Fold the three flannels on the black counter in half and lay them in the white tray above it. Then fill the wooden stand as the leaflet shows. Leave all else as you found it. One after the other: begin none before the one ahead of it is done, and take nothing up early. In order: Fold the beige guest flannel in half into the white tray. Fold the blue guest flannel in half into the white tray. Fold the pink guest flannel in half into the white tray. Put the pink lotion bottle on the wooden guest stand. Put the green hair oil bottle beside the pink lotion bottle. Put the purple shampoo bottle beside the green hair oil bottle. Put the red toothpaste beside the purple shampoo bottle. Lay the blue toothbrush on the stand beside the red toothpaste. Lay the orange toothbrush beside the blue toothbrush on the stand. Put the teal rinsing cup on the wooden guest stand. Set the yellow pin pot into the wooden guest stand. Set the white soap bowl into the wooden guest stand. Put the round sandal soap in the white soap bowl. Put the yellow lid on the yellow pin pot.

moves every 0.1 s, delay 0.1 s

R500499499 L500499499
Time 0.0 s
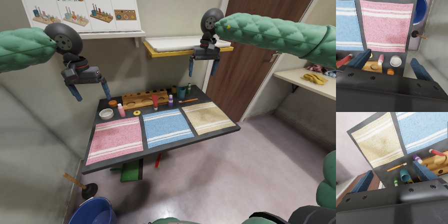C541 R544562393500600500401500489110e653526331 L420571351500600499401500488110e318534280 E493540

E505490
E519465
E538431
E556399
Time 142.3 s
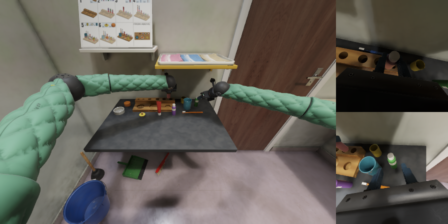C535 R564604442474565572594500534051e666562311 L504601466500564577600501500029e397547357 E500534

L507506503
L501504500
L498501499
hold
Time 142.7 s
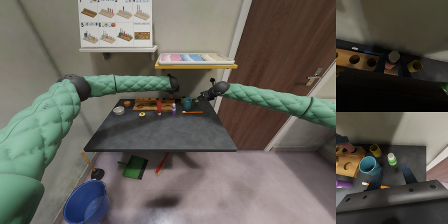C535 R563603442475565572594500534051e666562312 L507603467500564577600500500029e399548358 E500534

hold
hold
hold
L498498499
hold
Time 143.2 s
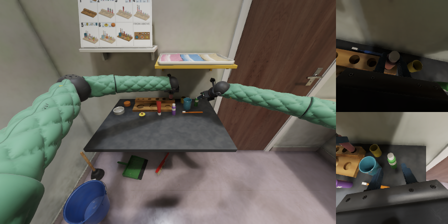C535 R564604442474565572594500534051e666562312 L506603467500564577600500500029e399548358 E500534

L498498499
hold
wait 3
L499500499
L499502499
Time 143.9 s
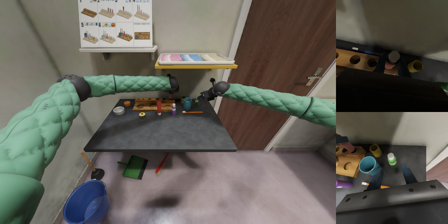C535 R564604442474565572594500534051e666562312 L506603467500564577600500500029e399548358 E500534

L499504499
L499505499
L499506499
L499507499
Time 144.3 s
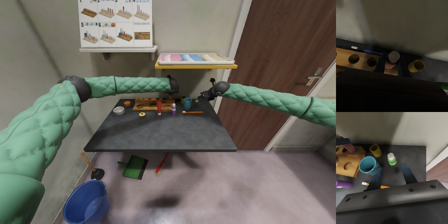C535 R564604442474565572594500534051e666562312 L506606467500564577600500500029e399549358 E500534

L499508499
L499508499
L499507499
L500506499
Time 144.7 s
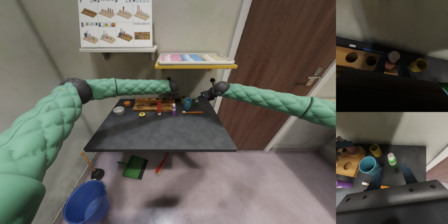C535 R564604442474565572594500534051e666562312 L506610467500564577600500500029e399552359 E500534

L500506499
L499505499
L499503498
L499500498
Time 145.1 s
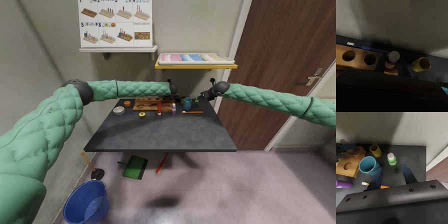C535 R564604442474565572594500534051e666562312 L506613468500564577600500500029e400554359 E500534

L499499499
hold
hold
L499500499
L499501499
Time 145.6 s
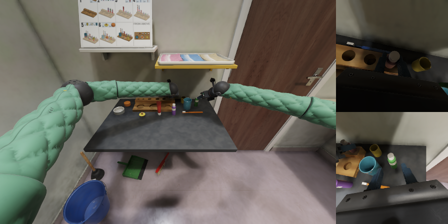C535 R564604442474565572594500534051e666562312 L506613468500564577600500500029e400554359 E500534

L499502498
L499501498
L499500499
hold
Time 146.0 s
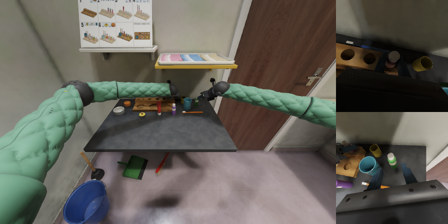C535 R564604442474565572594500534051e666562312 L506615467500564577600500500029e400555359 E500534

hold
L499499499500500500515
hold
hold
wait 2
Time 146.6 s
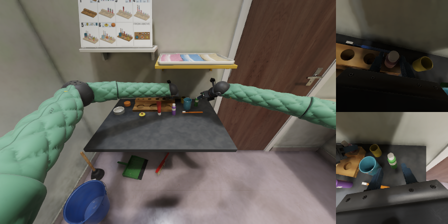C535 R564604442474565572594500534051e666562312 L506615468500564577600500500044e400555359 E500534

hold
hold
L500496496
L500493493
L499489489
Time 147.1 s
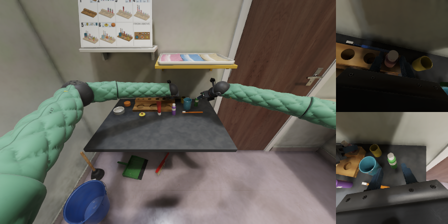C535 R564604442474565572594500534051e666562312 L506614466500564577600501500044e399554359 E500534

L498487485
L498485482
L498484482e498492499
L495482480500501500500
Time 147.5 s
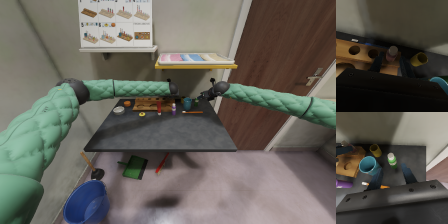C535 R564603442474565572594500534051e666562312 L506609461500564577600500500044e397552358 E500534

L489482477
L481480474500502500500
L476478473500503499500
L472478472500503500500
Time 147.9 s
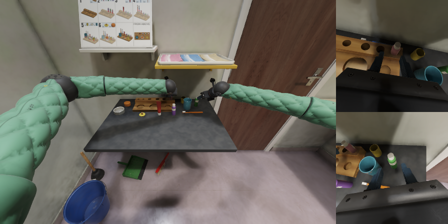C535 R564604442474565572594500534051e666562312 L501602451502563577600500497044e388547354 E500534

L470478470499503500500
L471478470499503500500
L471479471500503500503
L470483471500503500500
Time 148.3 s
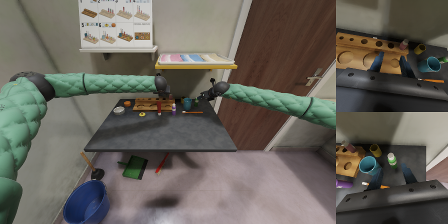C535 R564604442474565572594500534051e666562312 L488592438506564577600500492044e369541344 E500534

L468488472500503500505
L466496472499504500500e466500476
L465502472499505500503e463504473
L464506473500506500500e463508471
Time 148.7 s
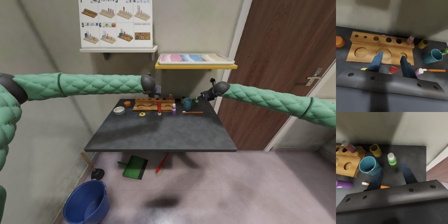C535 R564604442474565572594500534051e666562312 L476590428510564576599500487052e358540336 E500534

L464508474500506500503e465509470
L463509473500506500500
L464508473500506500500
L465508474500506500500
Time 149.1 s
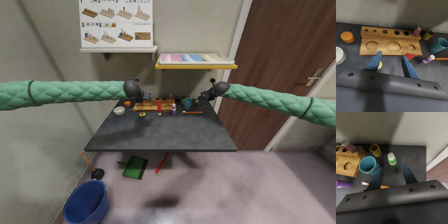C535 R564604442474565572594500534051e667562312 L461594417516564575598500479055e341543322 E500534

L469507477499505500500
L477505482499504500500
L484503488
L493502494500501500500
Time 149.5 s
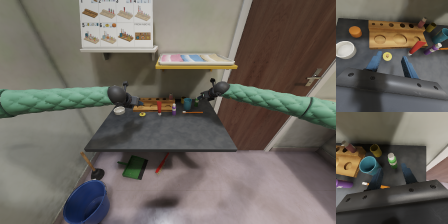C535 R564604442475565572594500534051e667562312 L450596409521564574596500472055e329546308 E500534

L498500498
hold
L500498499
hold
hold
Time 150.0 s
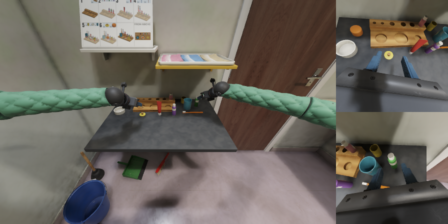C535 R564604442475565572594500534051e667562312 L448597408521564574596500472055e327547306 E500534

hold
L501499499
hold
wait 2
R499500501501500500497
